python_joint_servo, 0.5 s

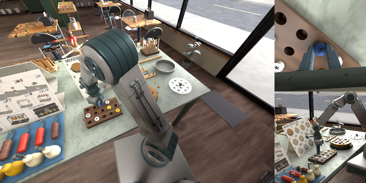R joints -42 24 -8 115 5 42 -23, 424 260 41, -1 1 -100, 80 -60 -1, 25. Torso joints 440. Camera -3 127 627, 61 -19 -77, -30 -95 0
arm.servo_j([-0.726, 0.421, -0.133, 2.003, 0.094, 0.725, -0.398])
arm.gripper.move(0.025)
torso.move(0.440)

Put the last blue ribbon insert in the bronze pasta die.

arm.servo_j([-0.710, 0.325, -0.143, 1.987, 0.073, 0.836, -0.407])
arm.gripper.move(0.010)
